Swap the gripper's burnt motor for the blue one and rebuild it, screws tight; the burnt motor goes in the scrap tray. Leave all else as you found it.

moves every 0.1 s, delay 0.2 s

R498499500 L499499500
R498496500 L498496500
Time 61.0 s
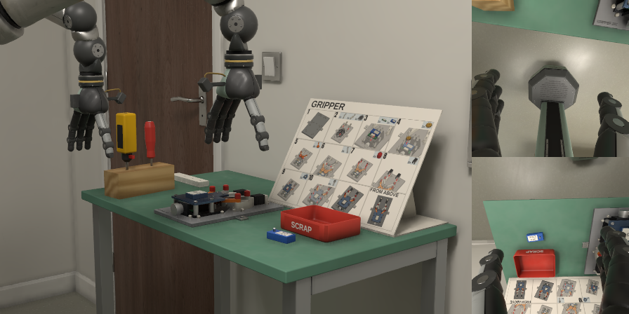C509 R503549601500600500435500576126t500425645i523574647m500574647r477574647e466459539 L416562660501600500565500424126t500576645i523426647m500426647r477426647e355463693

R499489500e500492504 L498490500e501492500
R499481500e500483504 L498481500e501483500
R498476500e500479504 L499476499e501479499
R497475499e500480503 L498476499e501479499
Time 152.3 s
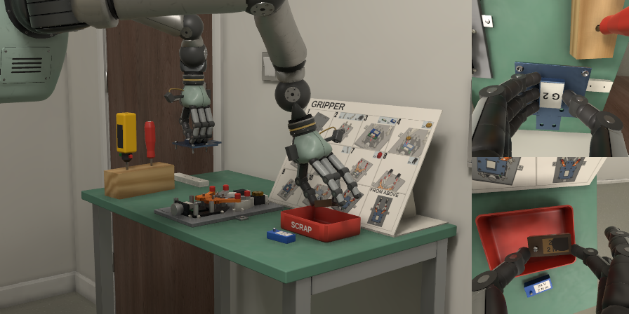C509 R549583611529595492556476420053t500464645i523578645m500534647r477577645e511475556 L472565727500600500439500579029t500525645i523479647m500478646r477478646e403465710

R496517499501491499500
R497520499
R498519500
R499513500
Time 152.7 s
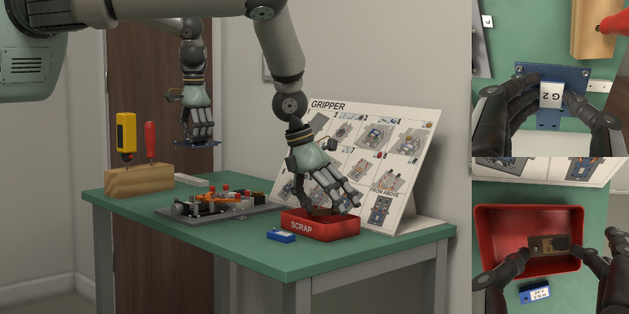C509 R548589611530595496564477427053t500464645i523578645m500534647r477577645e511478554 L472565727500600500439500579029t500525645i523479647m500478646r477478646e403465710

R498508500t500511498m500484497
R498503500t500504499m500494499
Rt500499500m500501500
hold
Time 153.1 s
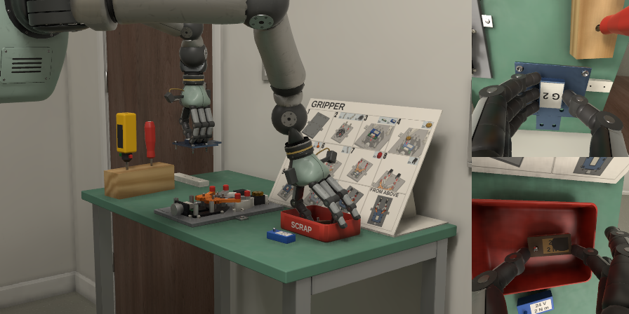C509 R548595611530595497564477427053t500464645i523578645m500534647r477577645e511481556 L472565727500600500439500579029t500525645i523479647m500478646r477478646e403465710

Rt500499500
Rt500499500m500501500
Rt500497500m500503500
Rt500495500m500504500
Rt500496500i500508496m500503500r500508496
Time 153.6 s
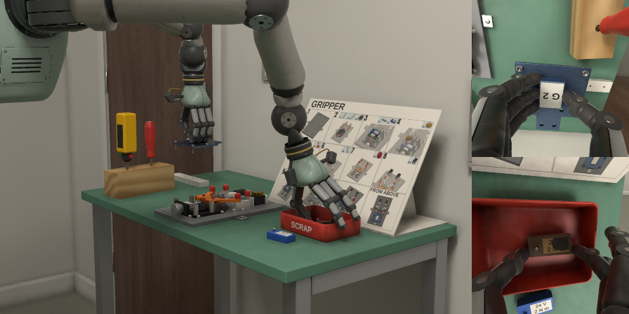C509 R548595611531595497564477427057t500462645i523578645m500536647r477577645e511482556 L472565727500600500439500579029t500525645i523479647m500478646r477478646e403465710

R499499499t500498500i500514492r500514492
Ri500514492r500516490
Ri500513491r500513491
Ri500511491r500510493
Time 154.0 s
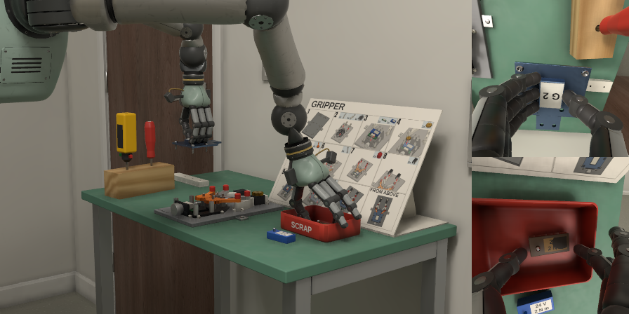C509 R548595611531595497564477427063t500459645i523585642m500540647r477584642e511482556 L472565727500600500439500579029t500525645i523479647m500478646r477478646e403465710

Rt500501500i500509493
Rr500505497
R499494500r500504497
R499488500
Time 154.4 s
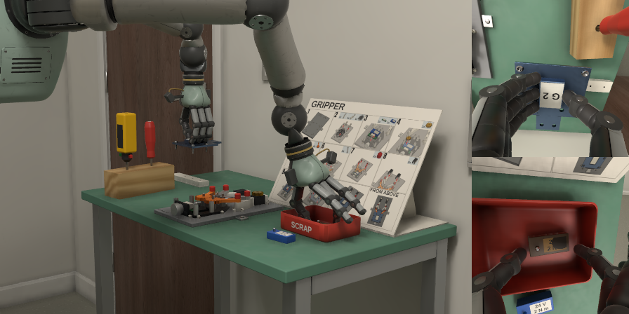C509 R548595611531595497564477427064t500458645i523600631m500540647r477598633e511482556 L472565727500600500439500579029t500525645i523479647m500478646r477478646e403465710

R499477500
R497468499t500499500m500502500r500501499
R487469494502499501500t500498500
R475478486506498503500
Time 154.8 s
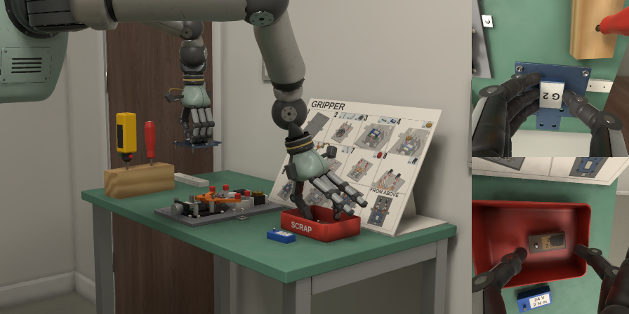C509 R548590611531595497564477427064t500459645i523602629m500540647r477602630e511479554 L472565727500600500439500579029t500525645i523479647m500478646r477478646e403465710

R464490478510498505500
R456500473512498506500
R457508475511497506500
R466512481509498505500
